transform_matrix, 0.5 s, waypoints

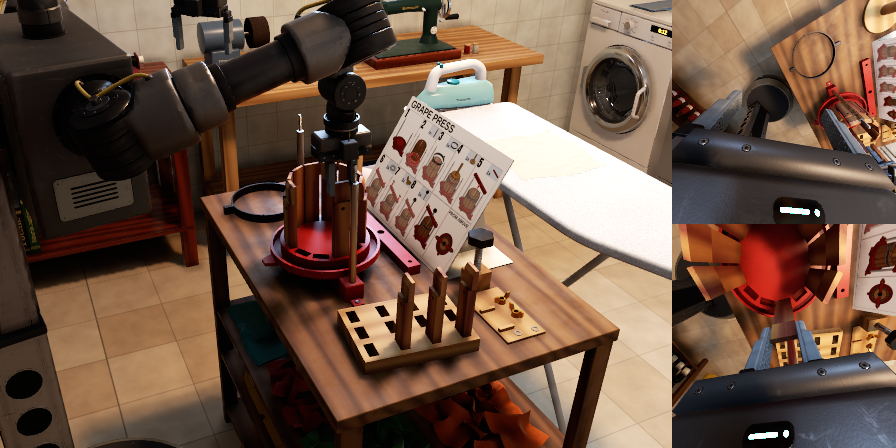R 531 -141 1030, 0 -1 -100, 99 -16 0, 33. L 451 310 1219, 0 0 -100, 65 -76 0, 110. Base. Camera -183 -1204 1681, 48 72 -50, 84 -55 1
right matrix: 0.159 0.987 -0.001 0.531 0.987 -0.159 -0.005 -0.141 -0.005 0.000 -1.000 1.030; gripper: 0.033
left matrix: 0.764 0.645 -0.002 0.451 0.645 -0.764 0.000 0.310 -0.002 -0.001 -1.000 1.219; gripper: 0.110
base: 0.000 0.000 0.000

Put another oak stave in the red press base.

right matrix: 0.159 0.987 0.000 0.531 0.987 -0.159 -0.005 -0.141 -0.005 0.000 -1.000 1.024; gripper: 0.001
left matrix: 0.764 0.645 -0.002 0.451 0.645 -0.764 0.000 0.309 -0.002 -0.001 -1.000 1.219
